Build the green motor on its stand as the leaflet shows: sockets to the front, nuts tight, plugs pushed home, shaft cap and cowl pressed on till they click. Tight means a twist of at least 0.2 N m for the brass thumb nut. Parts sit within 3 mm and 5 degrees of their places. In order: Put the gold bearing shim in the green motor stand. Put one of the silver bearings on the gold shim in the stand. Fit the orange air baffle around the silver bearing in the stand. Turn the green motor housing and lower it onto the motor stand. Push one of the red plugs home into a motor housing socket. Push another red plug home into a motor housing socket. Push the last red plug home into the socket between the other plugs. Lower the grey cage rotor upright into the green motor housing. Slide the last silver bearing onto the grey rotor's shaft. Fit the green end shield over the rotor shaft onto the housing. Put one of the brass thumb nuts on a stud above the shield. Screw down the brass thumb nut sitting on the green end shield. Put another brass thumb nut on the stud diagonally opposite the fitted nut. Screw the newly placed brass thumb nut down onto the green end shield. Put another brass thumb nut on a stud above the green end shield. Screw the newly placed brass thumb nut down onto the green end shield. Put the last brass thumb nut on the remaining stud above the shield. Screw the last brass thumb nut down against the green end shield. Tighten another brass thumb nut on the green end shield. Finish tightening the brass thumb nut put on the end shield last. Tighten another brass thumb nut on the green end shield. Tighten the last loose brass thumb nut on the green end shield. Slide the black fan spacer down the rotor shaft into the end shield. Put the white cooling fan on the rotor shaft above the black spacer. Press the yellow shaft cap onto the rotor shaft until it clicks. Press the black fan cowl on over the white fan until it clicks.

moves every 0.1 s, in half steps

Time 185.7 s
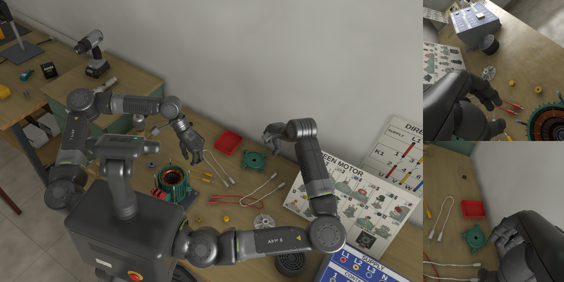C549 R564719436501600500474500597044t515517624i521576625m504576625r488577621l472579609e583699342 L490742437499600501422499563018t515469625i524437625m506436625r490459566l478461560e397696458

hold
hold
hold
hold
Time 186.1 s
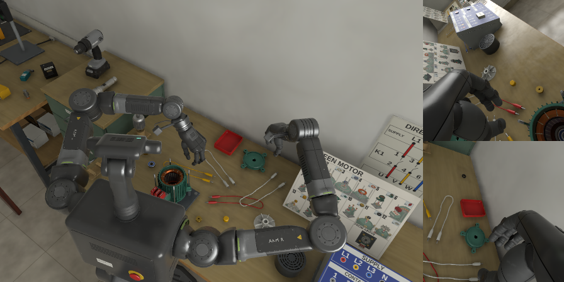C549 R565720437500600500474500597044t515517624i521576625m504576625r488577621l472579609e583699342 L492743438499600501422499563018t515469625i524437625m506436625r490459566l478461560e398696458

hold
hold
hold
Lt500504501i500495502m500503498
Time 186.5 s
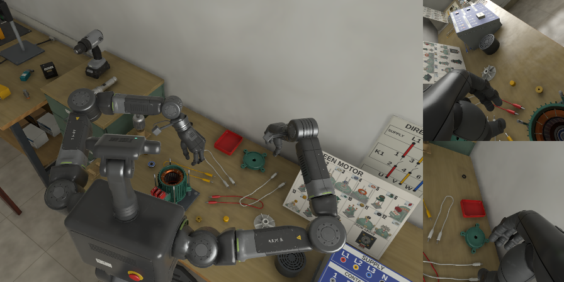C549 R565720436500600500474500597044t515517624i521576625m504576625r488577621l472579609e583699342 L492743438499600501422499563018t515469625i524437625m506436625r490459566l478461560e398696458

Lt499516502i498481503m499514487
Lt499531501i496468501m499519470
Lt500536498i493466497m500516459
Lt501528496i494476495m501507467
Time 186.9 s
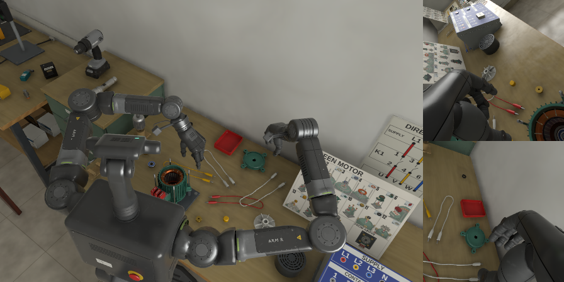C549 R565720436500600500474500597044t515517624i521576625m504576625r488577621l472579609e583699342 L492743438499600501422499563052t514497626i520406627m505456595r490459566l478461560e398696458

Li495489497
Lm501501494
Lm500499495
hold
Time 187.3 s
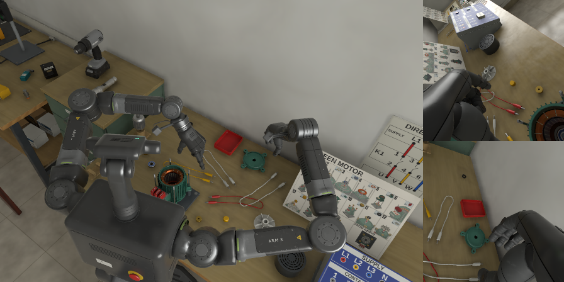C549 R565720436500600500474500597044t515517624i521576625m504576625r488577621l472579609e583699342 L492743438499600501422499563071t515512623i515395624m506457577r490459566l478461560e398696458

Li500499500m500499498
hold
hold
hold
hold
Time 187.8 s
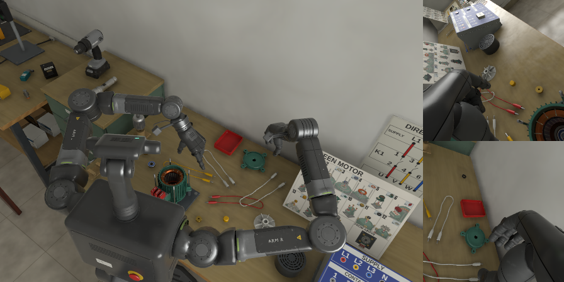C549 R565720436500600500474500597044t515517624i521576625m504576625r488577621l472579609e583699342 L492743438499600501422499563072t515512623i515394624m506456574r490459566l478461560e398696458

hold
hold
L479500521500490500500t500491502i500503501
L461500548500480500500t500486502i500508502
L443502573500470500500t500484501i500511501
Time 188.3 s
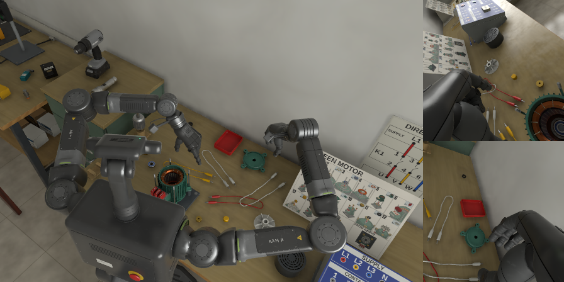C549 R565720436500600500474500597044t515517624i521576625m504576625r488577621l472579609e583699342 L487743444499600501417499555059t515502625i515400625m506456574r490459566l478461560e393697458

L433504584500464500500t500488500i500512501e425504492
L431504589501462498500t500490500i500512500e424500488
L431502589501462498500t500488500i500512500e428502485
L431502589500462500500t500485500i500511500e435504484
